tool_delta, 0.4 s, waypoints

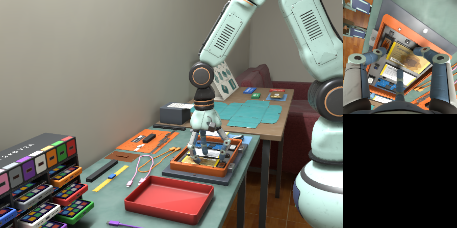R 104 395 948, 7 100 -3, -91 8 40, 67, tips 0 -42 147, 36 21 146, -36 21 147. Base. Camera 445, -1 26 96, 100 3 0

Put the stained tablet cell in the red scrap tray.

R499500513500499494501i500500500m500500500
